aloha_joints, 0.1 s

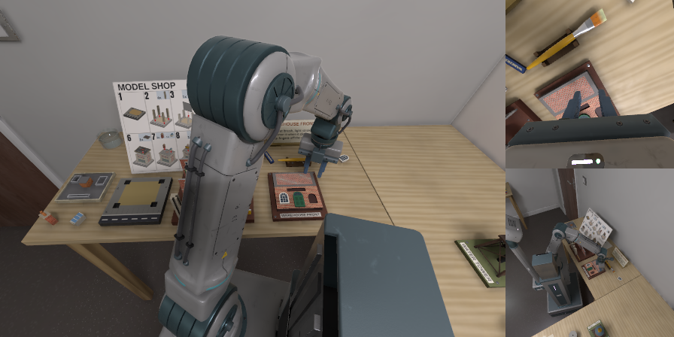R joints 106 19 -9 105 4 57 -18, -128 -429 70, 1 1 -100, -99 16 -1, 33. Torso joints 357. Base. Head -76 46. Camera -57 72 570, 17 -67 -72, -97 -24 0
[1.854, 0.332, -0.161, 1.826, 0.066, 1.001, -0.316, 0.30, 0.357, 0.000, 0.000, 0.000, -1.327, 0.804]

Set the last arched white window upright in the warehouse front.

[1.853, 0.466, -0.208, 1.628, 0.104, 1.066, -0.162, 0.30, 0.357, 0.000, 0.000, 0.000, -1.326, 0.804]
